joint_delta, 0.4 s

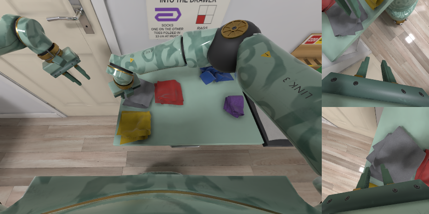R joints 101 -14 -115 70 -112 64 -141, 500 157 809, 22 19 -96, 53 -85 -4, 30. L joints 98 61 -96 88 -103 87 -145, 536 339 870, 1 -26 -97, -58 79 -21, 34. Torso joints 254. Base. Head 0 60. Camera 168 0 1271, 50 0 -87, 0 -100 0

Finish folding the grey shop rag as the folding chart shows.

R467452475423491517540500 B500500500 E500500
